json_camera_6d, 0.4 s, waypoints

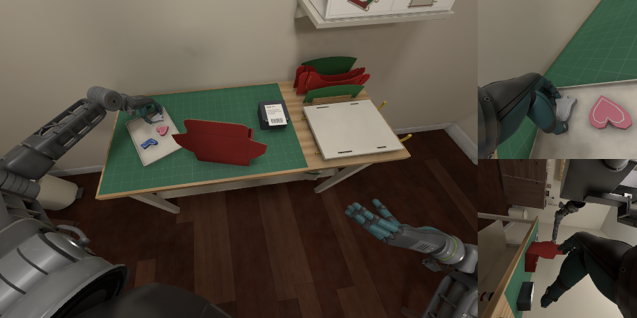R 347 134 439, -37 -60 71, -91 10 -39, 96, tips 15 -12 123, 21 106 124, 4 106 125, -13 107 122. L -403 -203 760, 0 43 90, -39 83 -40, 49, tips 15 -13 124, 23 -81 126, 7 -72 126, -10 -41 66. Base. Camera 611, 0 -44 -90
{"right": {"position": [0.347, 0.134, 0.439], "rotation": [-0.160, 0.797, 0.583, -0.914, 0.104, -0.392], "gripper": 0.096, "thumb": [0.015, -0.012, 0.123], "index": [0.021, 0.106, 0.124], "middle": [0.004, 0.106, 0.125], "ring": [-0.013, 0.107, 0.122]}, "left": {"position": [-0.403, -0.203, 0.760], "rotation": [0.922, 0.350, -0.165, -0.387, 0.831, -0.400], "gripper": 0.049, "thumb": [0.015, -0.013, 0.124], "index": [0.023, -0.081, 0.126], "middle": [0.007, -0.072, 0.126], "ring": [-0.010, -0.041, 0.066]}, "base": [0.000, 0.000, 0.000]}

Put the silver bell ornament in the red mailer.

{"right": {"position": [0.347, 0.134, 0.439], "rotation": [-0.155, 0.799, 0.582, -0.914, 0.108, -0.392], "gripper": 0.096, "thumb": [0.015, -0.012, 0.123], "index": [0.021, 0.106, 0.124], "middle": [0.004, 0.106, 0.125], "ring": [-0.013, 0.107, 0.122]}, "left": {"position": [-0.403, -0.204, 0.760], "rotation": [0.922, 0.350, -0.165, -0.387, 0.831, -0.400], "gripper": 0.044, "thumb": [0.015, -0.013, 0.124], "index": [0.023, -0.081, 0.126], "middle": [0.006, -0.063, 0.125], "ring": [-0.010, -0.041, 0.065]}, "base": [0.000, 0.000, 0.000]}
